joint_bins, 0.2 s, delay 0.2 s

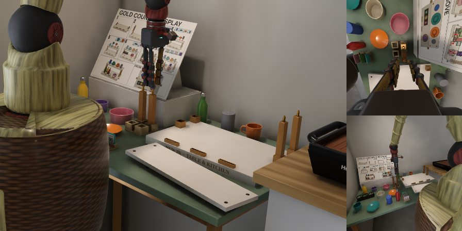R joints 1 20 31 88 0 42 -75, 612 -14 158, -1 0 -100, 96 -29 -1, 30. Torso joints 260. Base. Camera -961 -854 635, 85 41 -32, 45 -89 5

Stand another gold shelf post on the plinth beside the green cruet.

128 133 131 126 128 122 128 58 128 128 128 128
